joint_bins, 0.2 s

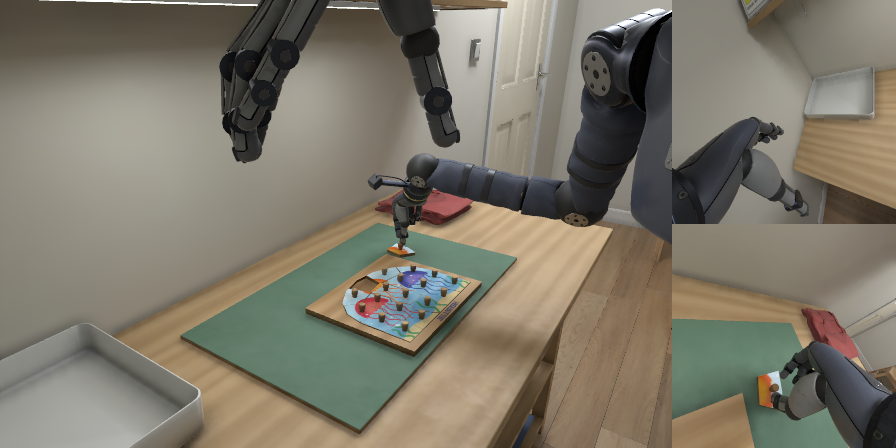R joints -20 30 41 95 4 -77 59, 263 -678 53, 0 0 -100, 1 -100 0, 13, tips 15 28 124, 15 66 125, 6 44 74, -10 40 66, -21 39 60. L joints 106 42 -74 113 76 -97 68, 507 138 483, 0 0 -100, -100 0 0, 96, tips 15 12 123, 21 -106 124, 4 -106 125, -13 -107 122, -28 -104 102. Torso joints 753. Base. Camera 549 435 543, -10 -92 -37, -99 12 -1

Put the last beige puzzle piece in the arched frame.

128 128 128 127 128 128 128 34 128 128 128 128 128 128 128 128 128 128 128 128 128 128 128 128 128 128 128 128 128 128 255 128 128 128 128 128 128 128 128 128 128 128 128 128 128 128 128 128 128 128
